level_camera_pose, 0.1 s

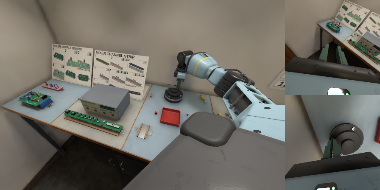R 255 454 642, 1 100 0, -29 0 -96, 4. L -565 271 43, -29 41 86, 95 0 31, 25. Base. Head -40 40. Camera 533, 0 64 77, 100 0 0
R564613411501600500471500404004 L359568261471541586595500531025 B500500500 E500500

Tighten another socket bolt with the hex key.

R564613411501600500435500424000 E501500
